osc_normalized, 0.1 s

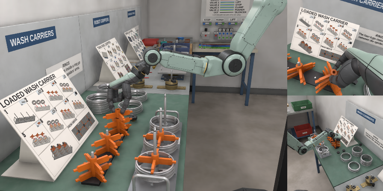R 724 214 112, 4 34 -94, 99 -11 0, 9, tips 20 35 148, 21 73 150, 8 53 81, -13 49 72. Base. Camera 449 1183 543, 16 -92 -35, -99 -16 -2

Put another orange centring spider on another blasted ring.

[-0.009, -0.002, 0.057, 0.000, -0.001, -0.007, 1.00, 0.000, 0.000, 0.000, 0.000, 0.000, 0.000, 0.000, 0.000, -0.008, 0.000, 0.000, 0.000, 0.000, 0.000, 0.000]
